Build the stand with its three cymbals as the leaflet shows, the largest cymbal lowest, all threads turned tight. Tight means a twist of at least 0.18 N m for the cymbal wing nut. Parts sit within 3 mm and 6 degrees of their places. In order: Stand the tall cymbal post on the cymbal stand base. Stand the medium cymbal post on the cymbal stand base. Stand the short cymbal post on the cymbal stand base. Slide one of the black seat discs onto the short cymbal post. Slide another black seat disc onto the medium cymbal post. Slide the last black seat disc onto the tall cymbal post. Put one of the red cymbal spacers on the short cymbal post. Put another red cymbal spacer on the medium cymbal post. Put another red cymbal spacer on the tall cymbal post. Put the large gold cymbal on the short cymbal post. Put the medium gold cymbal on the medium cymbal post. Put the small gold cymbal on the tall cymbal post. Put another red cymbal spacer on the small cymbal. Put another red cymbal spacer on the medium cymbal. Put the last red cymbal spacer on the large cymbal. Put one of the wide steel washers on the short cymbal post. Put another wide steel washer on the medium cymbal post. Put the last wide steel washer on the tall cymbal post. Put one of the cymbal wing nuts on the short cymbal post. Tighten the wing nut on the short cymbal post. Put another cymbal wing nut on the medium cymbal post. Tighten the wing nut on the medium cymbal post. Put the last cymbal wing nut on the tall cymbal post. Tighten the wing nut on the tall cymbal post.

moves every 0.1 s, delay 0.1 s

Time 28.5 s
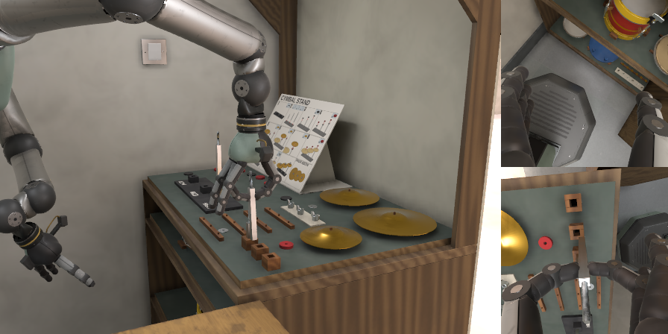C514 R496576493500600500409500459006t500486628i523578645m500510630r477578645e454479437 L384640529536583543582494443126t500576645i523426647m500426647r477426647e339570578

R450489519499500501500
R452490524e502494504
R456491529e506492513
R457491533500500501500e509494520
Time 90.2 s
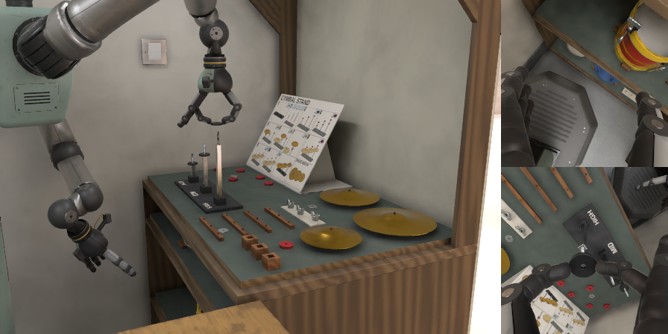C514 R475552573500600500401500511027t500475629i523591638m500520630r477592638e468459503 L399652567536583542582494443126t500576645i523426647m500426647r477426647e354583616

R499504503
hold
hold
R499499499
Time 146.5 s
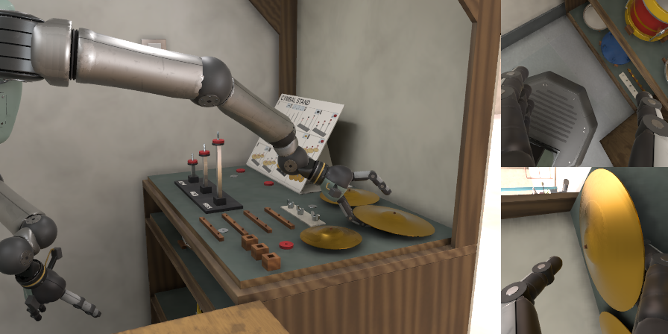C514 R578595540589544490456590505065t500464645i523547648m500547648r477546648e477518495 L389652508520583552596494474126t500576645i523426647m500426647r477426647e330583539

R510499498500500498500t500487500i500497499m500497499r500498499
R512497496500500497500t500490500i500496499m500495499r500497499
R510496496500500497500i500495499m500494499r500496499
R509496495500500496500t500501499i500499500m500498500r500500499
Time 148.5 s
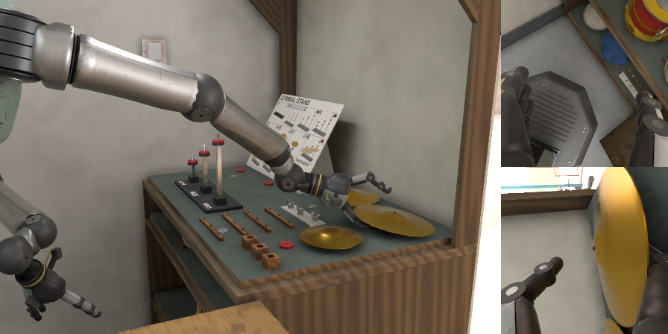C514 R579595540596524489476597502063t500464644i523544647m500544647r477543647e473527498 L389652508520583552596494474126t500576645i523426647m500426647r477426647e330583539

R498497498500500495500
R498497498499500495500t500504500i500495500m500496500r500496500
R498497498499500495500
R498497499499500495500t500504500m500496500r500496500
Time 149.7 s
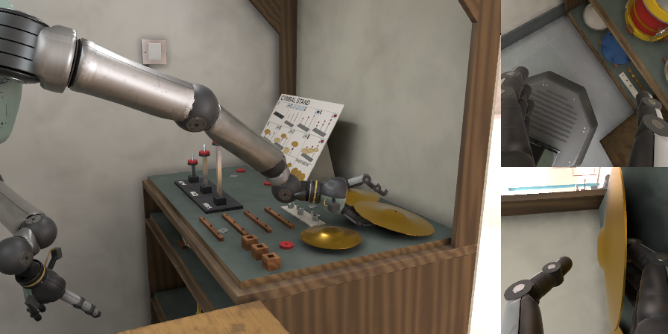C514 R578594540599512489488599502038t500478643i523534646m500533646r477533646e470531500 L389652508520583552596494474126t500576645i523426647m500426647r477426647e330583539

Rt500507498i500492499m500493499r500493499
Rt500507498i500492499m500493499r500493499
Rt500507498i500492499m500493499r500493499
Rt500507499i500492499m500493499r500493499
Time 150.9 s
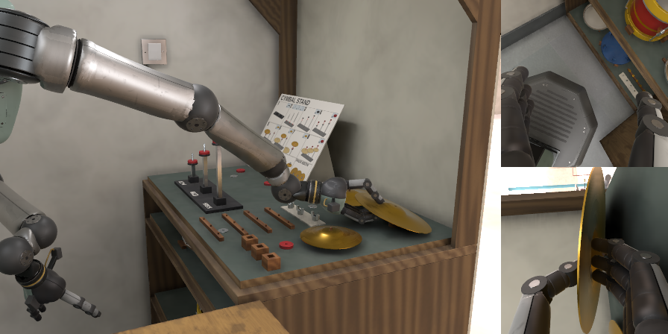C514 R578594540599512489488599502000t500498639i523516645m500514645r477515645e470531500 L389652508520583552596494474126t500576645i523426647m500426647r477426647e330583539

Rt500508497i500492498m500493498r500492498
Rt500509496i500491498m500492498r500492498
Rt500511494i500490497m500491497r500490497
Rt500512494i500489497
Ri500489496r500489496
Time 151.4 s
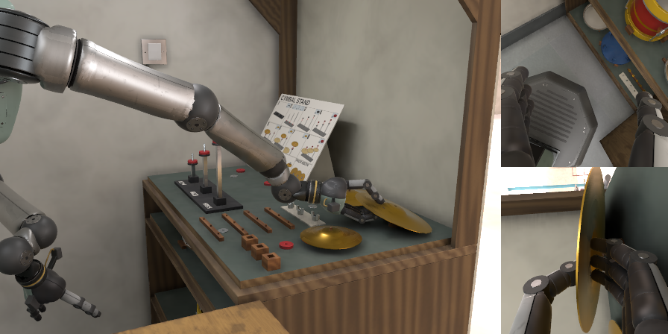C514 R578594540599512489488599502000t500498640i523515646m500514645r477514645e470531500 L389652508520583552596494474126t500576645i523426647m500426647r477426647e330583539

Rm500490497
Rt500513493
hold
R498495499
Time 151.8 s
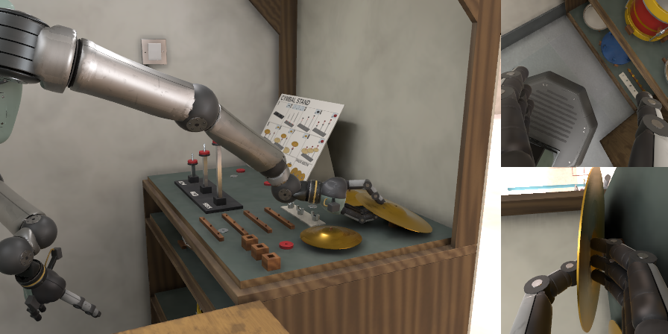C514 R578594540599512489488599502000t500499640i523515646m500514646r477514646e470531500 L389652508520583552596494474126t500576645i523426647m500426647r477426647e330583539

R498495498
hold
hold
hold
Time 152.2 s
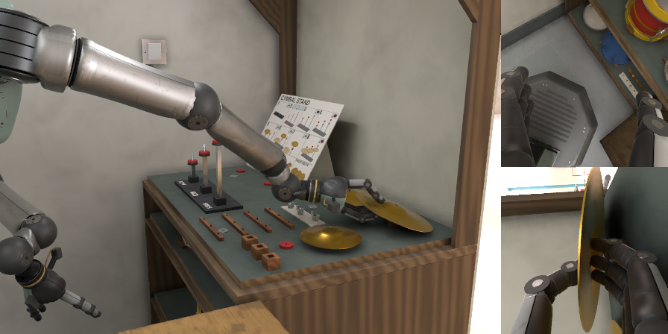C514 R578593540599512489488599502000t500499640i523515646m500514646r477514646e471530499 L389652508520583552596494474126t500576645i523426647m500426647r477426647e330583539

R498488500
R497478500
R496470503500499499500
R493465509500497499500e515472486
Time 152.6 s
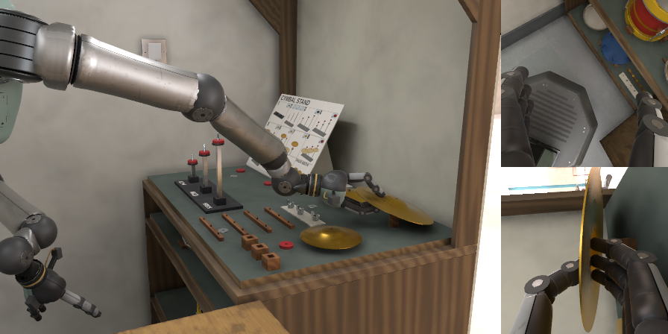C514 R578586540599512490488599502000t500499640i523515646m500514646r477514646e475522497 L389652508520583552596494474126t500576645i523426647m500426647r477426647e330583539

R490459518500495500500e515467485
R486455523500493500500
R483455527500492499500
R480457528500492498500
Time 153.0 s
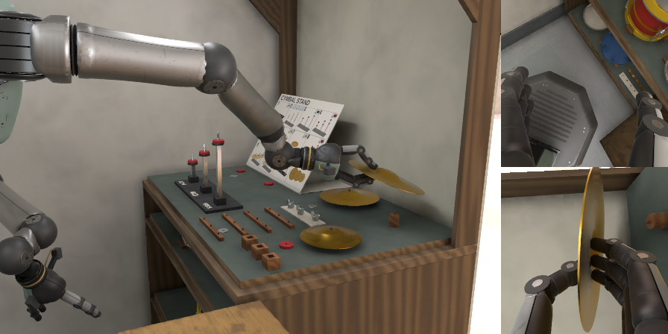C514 R573569550599512500488599500000t500499640i523515646m500514646r477514646e481507491 L389652508520583552596494474126t500576645i523426647m500426647r477426647e330583539

R477458529500492498500
R475461529500492499500
R473463530500492499500
R470466531500492499500
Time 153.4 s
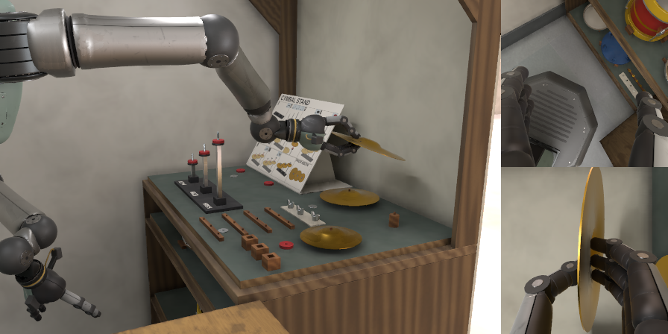C514 R562552562599511512489599499000t500499640i523515646m500514646r477514646e481495489 L389652508520583552596494474126t500576645i523426647m500426647r477426647e330583539

R467470532500491499500
R465473532500491499500
R462477531501492499500
R460480531501492499500e494491512
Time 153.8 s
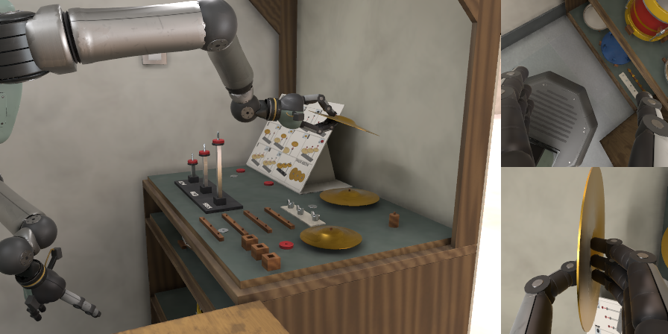C514 R547541576596510525490599498000t500499640i523515646m500514646r477514646e480489490 L389652508520583552596494474126t500576645i523426647m500426647r477426647e330583539

R459483531500491499500
R457485531500492498500
R456490530500492498500
R456493529500492499500
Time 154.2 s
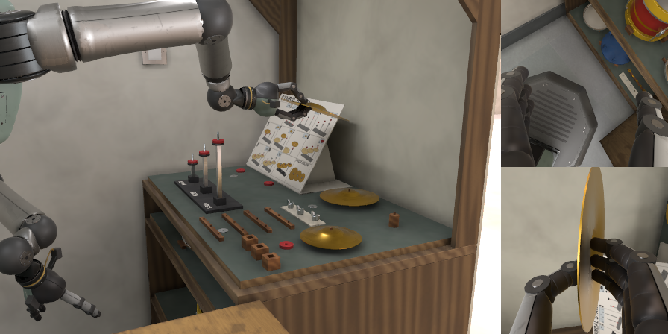C514 R529536590593509536492600496000t500499640i523515646m500514646r477514646e478487496 L389652509520583552596494474126t500576645i523426647m500426647r477426647e330583539

R455495529501492499500
R454497528501493499500t500513492m500489496r500489497
R453499528500493499500
R453501526500493499500
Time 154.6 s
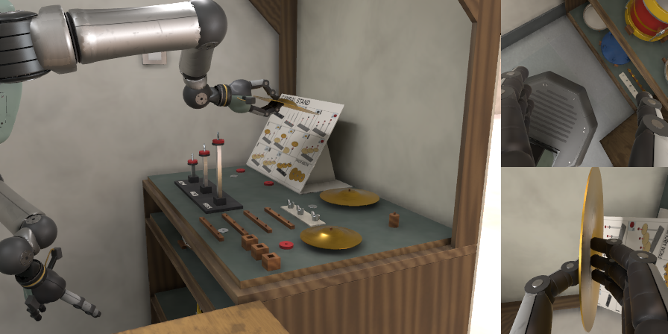C514 R510535602588508547493600496000t500499640i523515646m500514646r477514646e474491503 L389652508520583552596494474126t500576645i523426647m500426647r477426647e330583539

R453503525501492499500e486504523
R452505524501492499500
R452508523501492499500
R453511521500492499500
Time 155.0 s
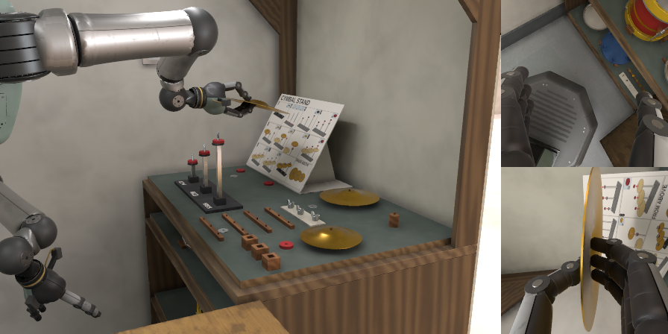C514 R490538613582508556494600496000t500499640i523515646m500514646r477514647e468494512 L389652508520583552596494474126t500576645i523426647m500426647r477426647e329583539

R452513520501491499500
R452516518501491499500
R452519516501491499500
R454521513500492499500
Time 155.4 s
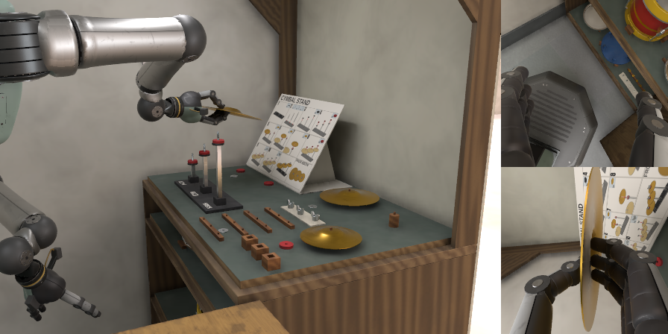C514 R469546621574506567495600496000t500499640i523515646m500514646r477514647e461497521 L389652508520583552596494474126t500576645i523426647m500426647r477426647e329583539

R455524511500492499500
R456528509501492499500
R458530506501492500500
R461532503501492500500
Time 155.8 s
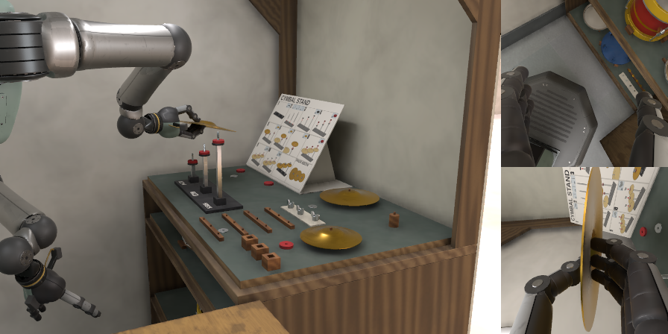C514 R450558625566506575496600496000t500499640i523515646m500514646r477514647e451501529 L389652509520583552596494474126t500576645i523426647m500426647r477426647e329583539

R466531501500493499500
R472527499500494499500
R483514499501496500500
R494503499
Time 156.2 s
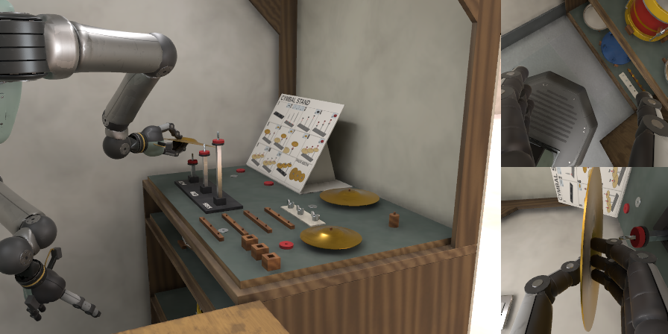C514 R439570626559505581497600496000t500499640i523515646m500514646r477514647e443505534 L389652509520583552596494474126t500576645i523426647m500426647r477426647e329583539

hold
hold
hold
R499499499
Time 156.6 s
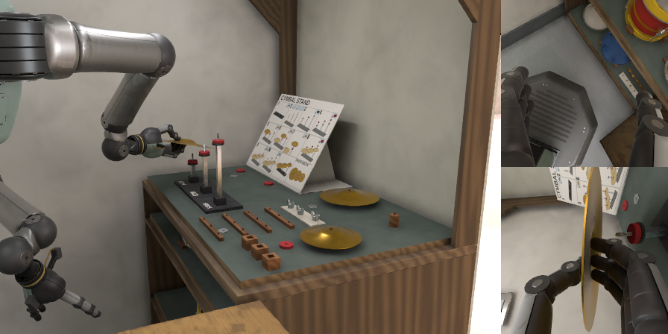C514 R439570626559505581497600496000t500499640i523515646m500514646r477514646e443505534 L389652509520583552596494474126t500576645i523426647m500426647r477426647e329583539

R500500499
Rt500514491i500490497
R500499499
hold
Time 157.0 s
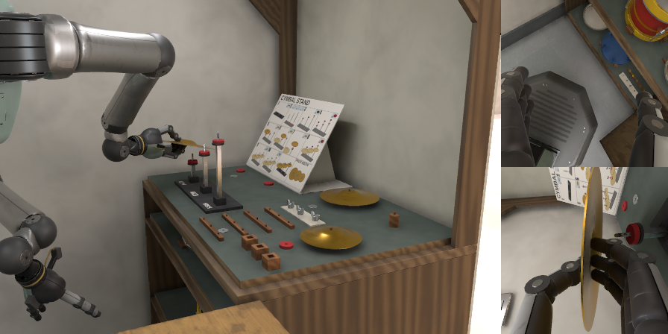C514 R439570626559505581497600496000t500499640i523515646m500514646r477514646e443505534 L389652509520583552596494474126t500576645i523426647m500426647r477426647e329583539

hold
R505503497
R510509496
R510513496
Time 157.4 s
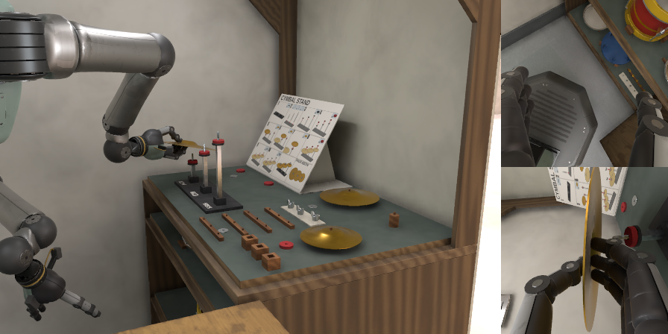C514 R441573625559505581497600496000t500499640i523515646m500514646r477514646e443505534 L389652509520583552596494474126t500576645i523426647m500426647r477426647e329583539

R505513497
R502513498
R499511499
R498506499
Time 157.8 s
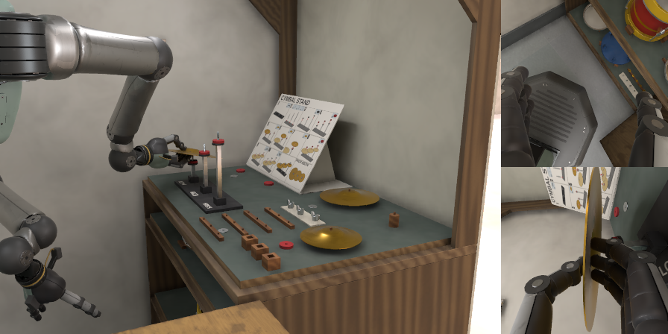C514 R443579625559505581497600496000t500499640i523515646m500514646r477514646e441508535 L389652509520583552596494474126t500576645i523426647m500426647r477426647e329583539

hold
hold
hold
R500501499
R500503499
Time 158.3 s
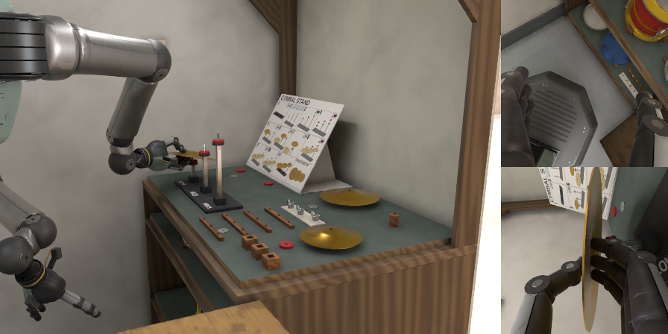C514 R443579625559505581497600496000t500499640i523515646m500514646r477514646e440508535 L389652509520583552596494474126t500576645i523426647m500426647r477426647e329583539

R499505499
R499505499
R499505499
R499504499
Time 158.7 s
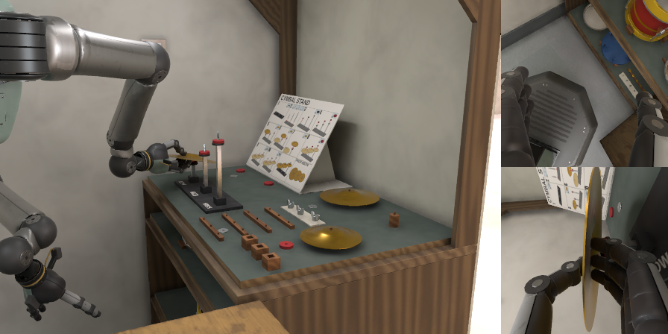C514 R443582625559505581497600496000t500499640i523515646m500514646r477514646e439510536 L389652509520583552596494474126t500576645i523426647m500426647r477426647e329583539

hold
hold
hold
R499501499
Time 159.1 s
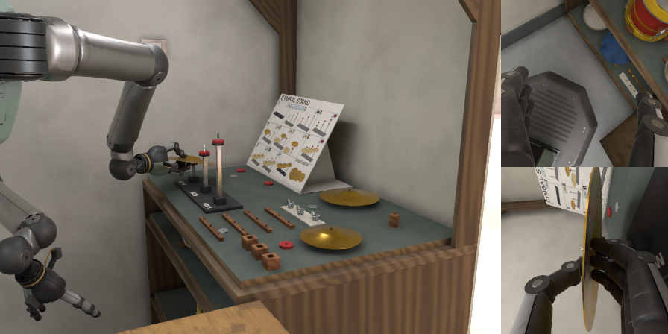C514 R443583625559505581497600496000t500499640i523515646m500514646r477514646e439510536 L389652509520583552596494474126t500576645i523426647m500426647r477426647e329583539

R499504499
R499506499
R500506499t500511493i500492497m500492497r500492496
Rt500504498i500497499m500497499r500497499
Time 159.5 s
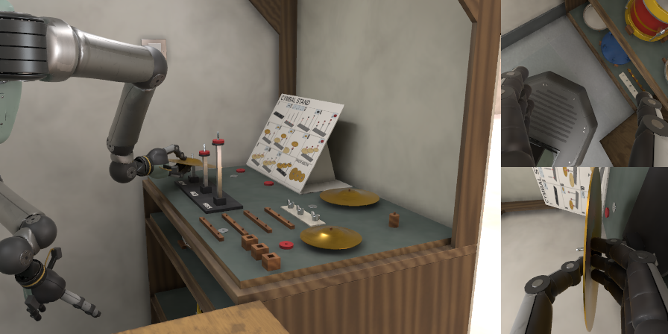C514 R443586625559505581497600496000t500499640i523515646m500514646r477514646e438512536 L389652509520583552596494474126t500576645i523426647m500426647r477426647e329583539

R499500499500500500500t500499500i500501500m500501500r500501500
hold
Rt500499500i500501500m500501500r500501500
Rt500499500
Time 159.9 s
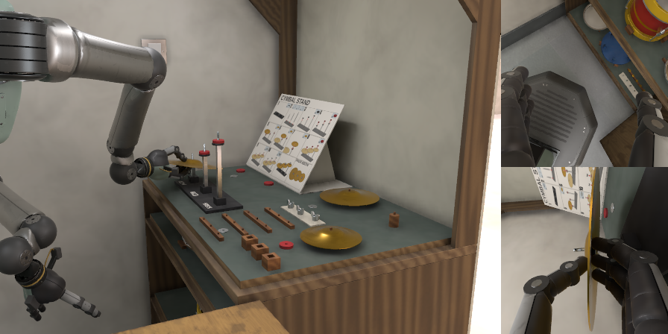C514 R443586625559505581497600496001t500497641i523517647m500516646r477516647e437512536 L389652509520583552596494474126t500576645i523426647m500426647r477426647e329583539

Rt500497500i500502500m500502500r500503500
Rt500489502i500506500m500507500r500507500
Rt500482503i500511499m500512500r500509500
Rt500481503i500513499m500512500r500509500
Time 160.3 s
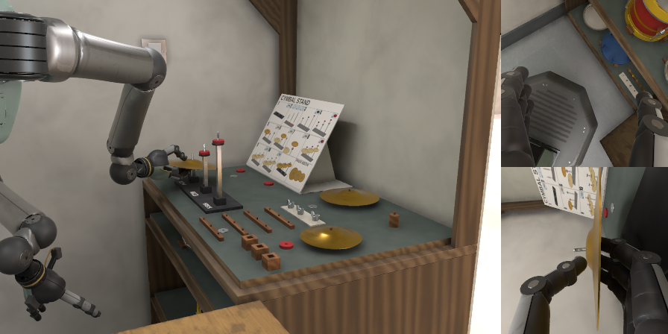C514 R443587625559505581497600496016t500489642i523524647m500523647r477522647e437512536 L389652509520583552596494474126t500576645i523426647m500426647r477426647e330583539

Rt500485502i500510499m500507500
Ri500502500m500501500
Rt500495501i500497501m500498500
Ri500495501m500497500r500499500
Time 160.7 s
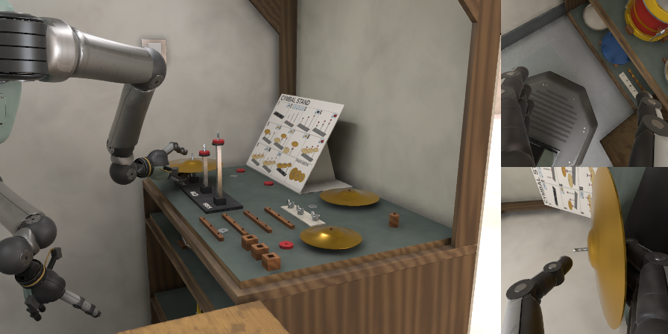C514 R443586625559505581497600496036t500475644i523531646m500528647r477528647e437512536 L389652509520583552596494474126t500576645i523426647m500426647r477426647e330583539

Ri500496500m500497500r500498500
Ri500496500
Rt500499500i500498500
hold
R498499497
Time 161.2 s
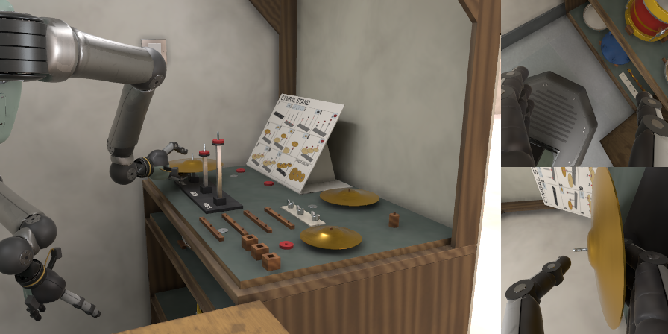C514 R443587625559505581497600496034t500473645i523526647m500526647r477526647e437512536 L389652509520583552596494474126t500576645i523426647m500426647r477426647e330583539

R490499487
R482499477
R479499471
R478498470
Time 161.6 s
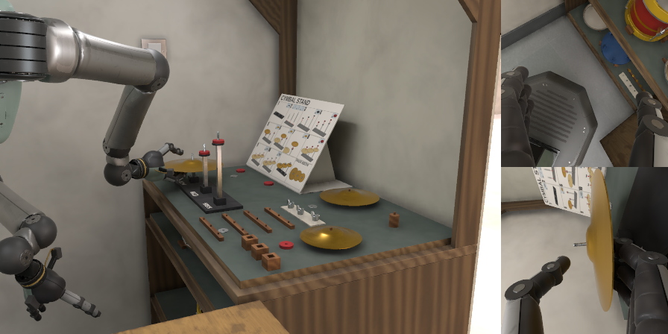C514 R438587618559505581497600496035t500473645i523526647m500526647r477526647e442515533 L389652509520583552596494474126t500576645i523426647m500426647r477426647e329583539

R482494471
R488487471t500498500i500501500m500502500r500502500
R504472475
R517459478
